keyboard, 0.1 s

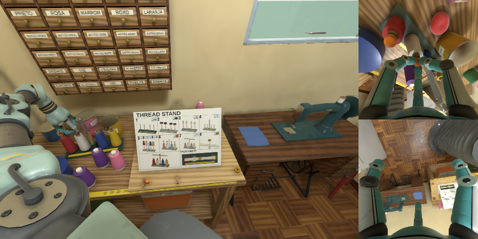R 456 132 -18, 0 100 0, -82 0 57, 142, tips 0 -82 147, 71 41 147, -71 41 147. L -543 538 551, 18 98 12, -4 -12 99, 10, tips 0 12 144, 11 -7 145, -13 -8 145. Base. Camera 1537, 0 65 76, 100 0 0

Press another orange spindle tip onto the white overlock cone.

L> f2 z14
